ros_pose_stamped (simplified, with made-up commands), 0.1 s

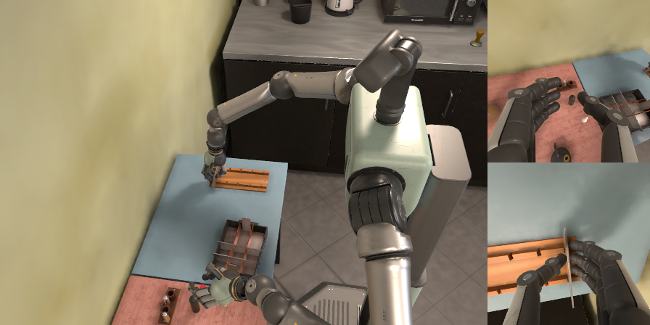R 632 -317 877, 13 0 -99, 99 0 13, 4, tips 0 -12 145, 23 12 146, 0 10 147, -23 10 147. L 503 300 1111, 77 -27 -58, -33 -94 -1, 26, tips 0 23 145, 23 -21 146, 0 -21 146, -23 -21 146. Base. Camera 233 844 2208, 15 -68 -72, -98 -17 -5
right_pose: {position: {x: 0.6316, y: -0.3172, z: 0.8771}, orientation: {x: 0.707, y: 0.704, z: 0.048, w: 0.046}}
right_gripper: {position: 0.0041}
right_thumb: {thumb_x: 0.0000, thumb_y: -0.0120, thumb_z: 0.1449}
right_index: {index_x: 0.0230, index_y: 0.0118, index_z: 0.1462}
right_middle: {middle_x: 0.0000, middle_y: 0.0098, middle_z: 0.1469}
right_ring: {ring_x: -0.0230, ring_y: 0.0101, ring_z: 0.1466}
left_pose: {position: {x: 0.5035, y: 0.3005, z: 1.1114}, orientation: {x: 0.874, y: -0.153, z: 0.455, w: 0.073}}
left_gripper: {position: 0.0263}
left_thumb: {thumb_x: 0.0000, thumb_y: 0.0230, thumb_z: 0.1451}
left_index: {index_x: 0.0230, index_y: -0.0208, index_z: 0.1464}
left_middle: {middle_x: 0.0000, middle_y: -0.0210, middle_z: 0.1465}
left_ring: {ring_x: -0.0230, ring_y: -0.0210, ring_z: 0.1462}
base: {forward: 0.0000, left: 0.0000, turn_left: 0.000}

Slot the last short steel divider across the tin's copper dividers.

right_pose: {position: {x: 0.6308, y: -0.3170, z: 0.8730}, orientation: {x: 0.706, y: 0.705, z: 0.048, w: 0.046}}
right_gripper: {position: 0.0000}
right_thumb: {thumb_x: 0.0000, thumb_y: -0.0070, thumb_z: 0.1449}
right_index: {index_x: 0.0230, index_y: 0.0078, index_z: 0.1467}
right_middle: {middle_x: 0.0000, middle_y: 0.0043, middle_z: 0.1469}
right_ring: {ring_x: -0.0230, ring_y: 0.0051, ring_z: 0.1466}
left_pose: {position: {x: 0.5033, y: 0.3004, z: 1.1115}, orientation: {x: 0.874, y: -0.154, z: 0.455, w: 0.073}}
left_gripper: {position: 0.0268}
left_thumb: {thumb_x: 0.0000, thumb_y: 0.0230, thumb_z: 0.1455}
left_index: {index_x: 0.0230, index_y: -0.0201, index_z: 0.1460}
left_middle: {middle_x: 0.0000, middle_y: -0.0211, middle_z: 0.1464}
left_ring: {ring_x: -0.0230, ring_y: -0.0209, ring_z: 0.1459}
base: {forward: 0.0000, left: 0.0001, turn_left: 0.000}
